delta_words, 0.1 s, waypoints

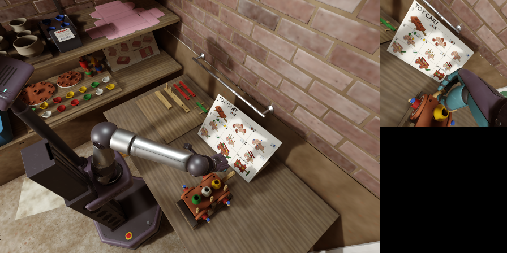R 109 846 380, 2 100 1, 81 -2 59, 5, tips 16 35 124, 24 57 125, 6 53 125, -11 43 56, -22 41 51. Base. Camera 1865, 0 81 59, 100 1 0

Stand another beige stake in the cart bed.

R right 4 down 23 near 10 tipaway 0 close 5t501510497i499493498m500496498r501499500l500500500 B500500500
